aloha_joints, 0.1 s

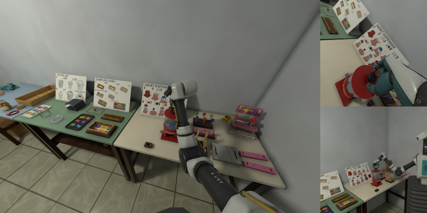R joints 48 7 92 8 -101 1, 608 -266 257, 1 2 -100, 100 1 1, 23, tips 15 20 124, 15 73 125, 6 44 72, -10 41 64, -22 40 57. Torso joints 364. Base. Camera 91 -28 681, 78 -22 -59, -27 -96 1
[0.830, 0.114, 1.608, 0.136, -1.757, 0.012, 0.24, 0.015, 0.020, 0.124, 0.015, 0.073, 0.125, 0.006, 0.044, 0.072, -0.010, 0.041, 0.064, -0.022, 0.040, 0.057, 0.364, 0.000, 0.000, 0.000]

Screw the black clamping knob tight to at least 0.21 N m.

[0.823, 0.132, 1.636, 0.268, -1.759, -0.497, 0.24, 0.015, 0.020, 0.124, 0.015, 0.073, 0.125, 0.006, 0.044, 0.074, -0.010, 0.041, 0.065, -0.022, 0.040, 0.057, 0.364, 0.000, 0.000, 0.000]
